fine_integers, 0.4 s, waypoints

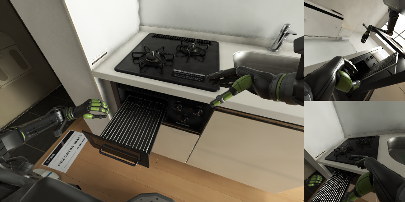R 435 -43 318, -9 76 -64, 99 11 -1, 96, tips 15 -12 123, 21 106 124, 4 106 125, -13 107 122, -28 104 102. L 404 381 60, 42 -76 -50, -23 45 -87, 22, tips 15 -28 125, 21 -65 126, 4 -66 126, -13 -66 122, -27 -68 109. Camera 97 28 575, 66 23 -72, 33 -94 0
43483,-4326,31834,-15964,-17709,-7348,9600,1494,-1201,12307,2112,10563,12425,394,10632,12533,-1255,10667,12163,-2815,10435,10224,40444,38119,5958,-6037,24451,-14060,2189,1463,-2842,12470,2081,-6503,12576,433,-6559,12562,-1265,-6562,12151,-2739,-6769,10932

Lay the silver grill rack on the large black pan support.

43498,-4308,31822,-15947,-17704,-7362,9600,1492,-1200,12307,2112,10562,12425,393,10631,12533,-1256,10665,12164,-2815,10434,10224,42456,36964,5768,-5361,24840,-14318,2184,1473,-2813,12476,2080,-6519,12580,434,-6554,12565,-1264,-6634,12182,-2732,-6778,10931
